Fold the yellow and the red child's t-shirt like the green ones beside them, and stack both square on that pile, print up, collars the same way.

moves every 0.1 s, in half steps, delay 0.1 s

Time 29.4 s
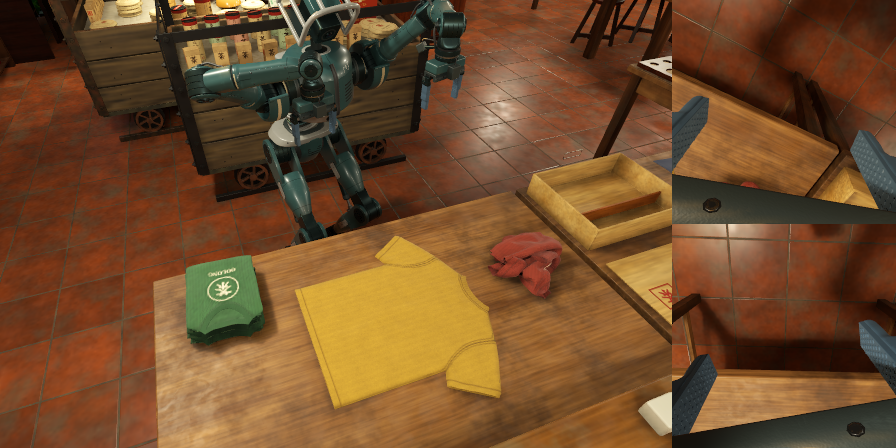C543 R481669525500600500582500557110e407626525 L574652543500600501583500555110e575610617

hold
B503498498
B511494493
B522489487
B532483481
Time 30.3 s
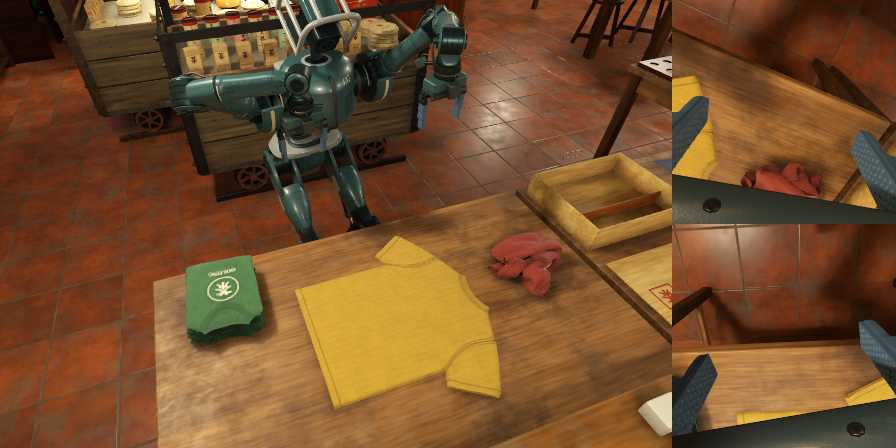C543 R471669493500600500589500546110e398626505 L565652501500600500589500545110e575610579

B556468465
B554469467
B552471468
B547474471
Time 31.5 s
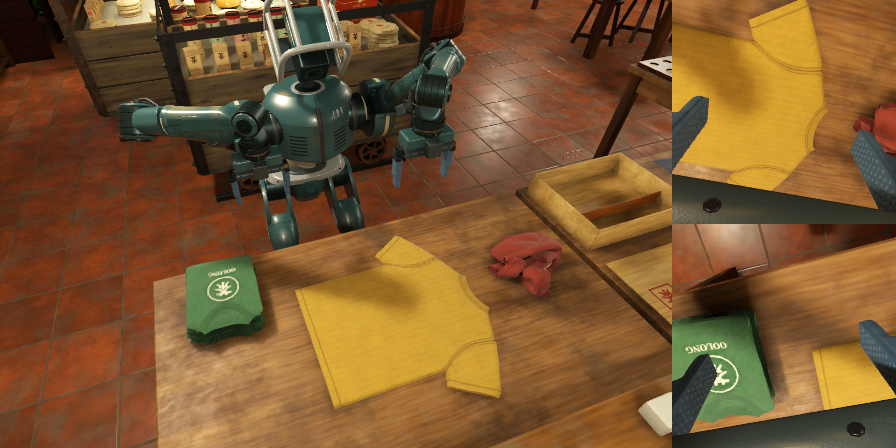C543 R452669455500600500595500533110e380626475 L546652449500600500595500531110e567610520

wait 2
B502500500
B512499500
B528497501
B541495501
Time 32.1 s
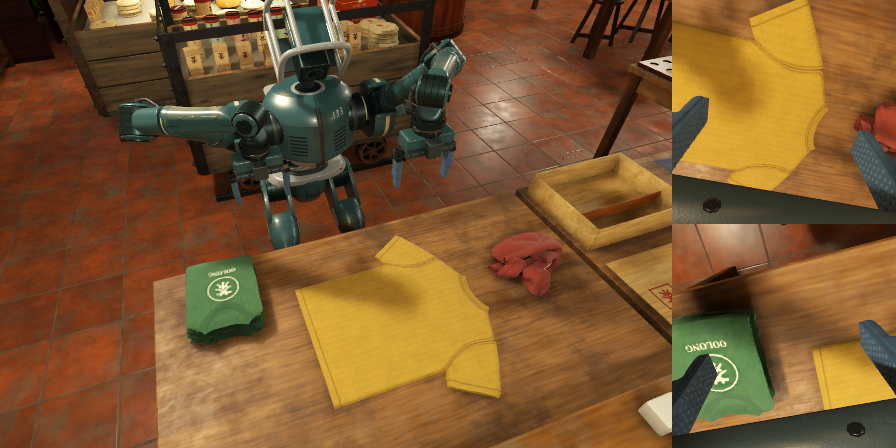C543 R452669453500600500595500533110e381626470 L547652446500600500595500531110e568610515

B545495501
B540495501
B527497500
hold
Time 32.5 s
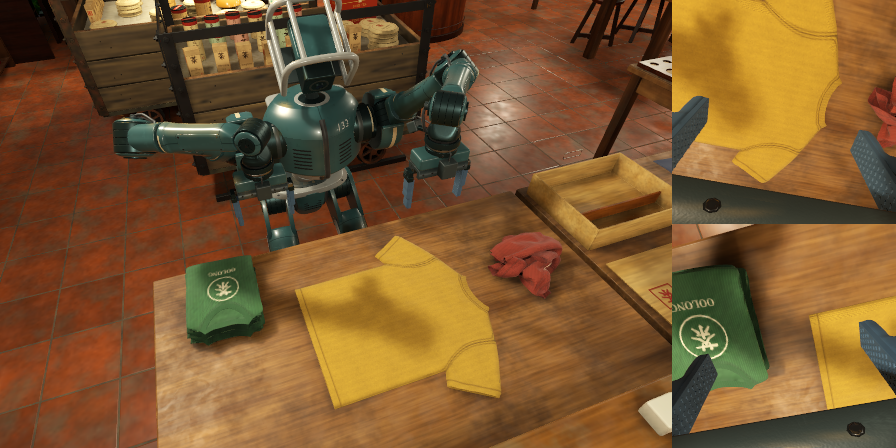C543 R457670433500600500594500533110e385626453 L551653426500600501595500532110e572610498

hold
hold
hold
hold
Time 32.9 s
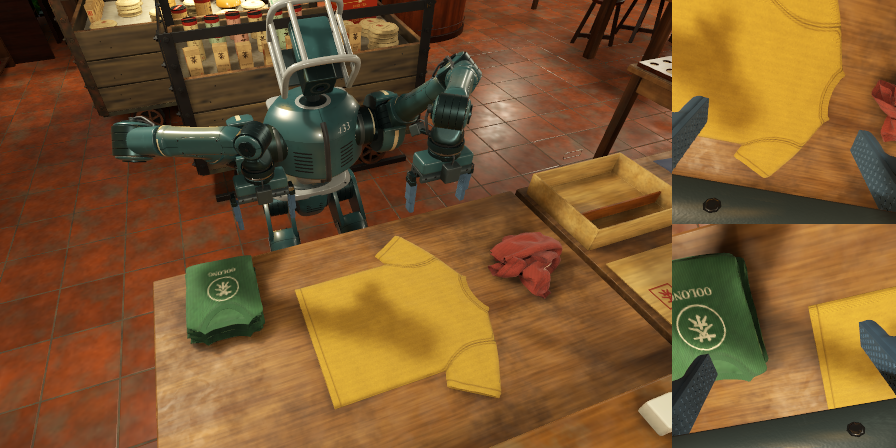C543 R456669434500600500594500533110e385626454 L551652427500600500595500532110e571610498

hold
R504508499498500499497 L497510509498500499497
R508516496496500499490 L494524517496500499490
R512524496494500498500 L492536525494500498500
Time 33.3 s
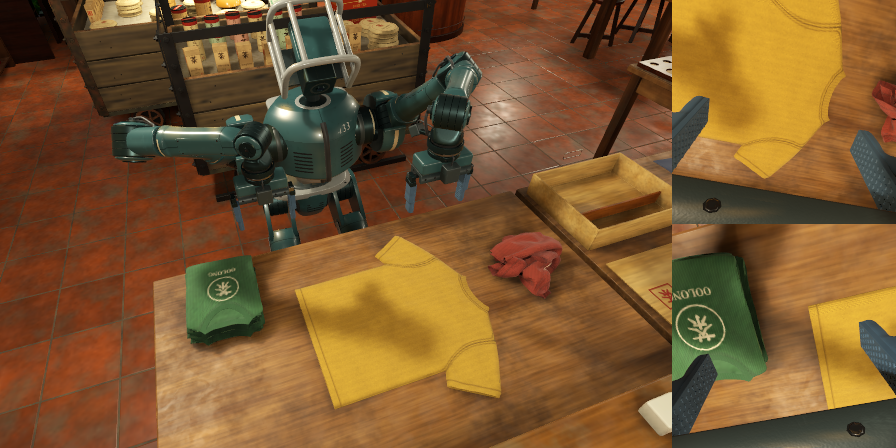C543 R457671433500600499594500533100e385626453 L550655429501600499595500532100e573610500

R516530495492500497493 L489546532492500497493
R518536491491500497500 L485552537491500497500
R520540492489500496492 L486556542489500496492e526494541
R520540492489500496500 L486558542491500497500e523496537
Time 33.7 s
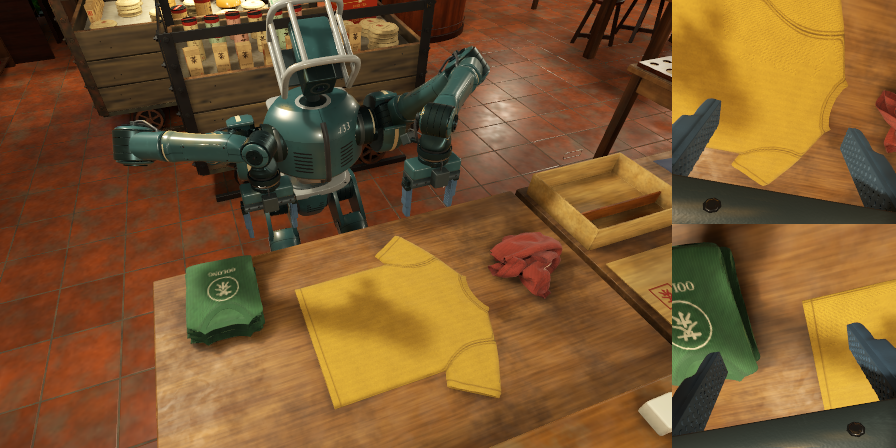C543 R461679432502600492594500533085e386628451 L547666437503600492595499532085e580609508

R520538492491502497493 L484556541491500497493e526506528
R520538492491502497500 L484556541491500497500
R520540492489500496492 L486558542491500497492e526512522
R520538492489500496500 L486558542491500497500e523512518
